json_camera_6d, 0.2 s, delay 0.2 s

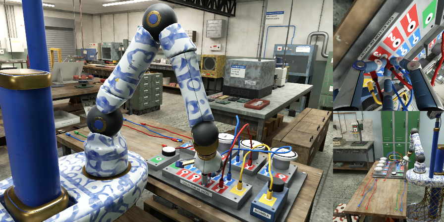R 148 224 837, 17 65 74, 35 -74 57, 9, tips 0 -13 143, 12 5 145, -11 4 145. Base. Camera 1363, 3 -96 -26
{"arm": {"position": [0.148, 0.224, 0.837], "rotation": [-0.921, -0.157, 0.356, 0.348, -0.743, 0.572], "gripper": 0.009, "thumb": [0.000, -0.013, 0.143], "index": [0.012, 0.005, 0.145], "middle": [-0.011, 0.004, 0.145]}, "base": [0.000, 0.000, 0.000]}

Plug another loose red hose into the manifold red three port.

{"arm": {"position": [0.148, 0.228, 0.838], "rotation": [-0.921, -0.154, 0.358, 0.353, -0.717, 0.601], "gripper": 0.014, "thumb": [0.000, 0.006, 0.132], "index": [-0.019, -0.011, 0.121], "middle": [0.020, -0.012, 0.121]}, "base": [0.000, 0.000, 0.000]}
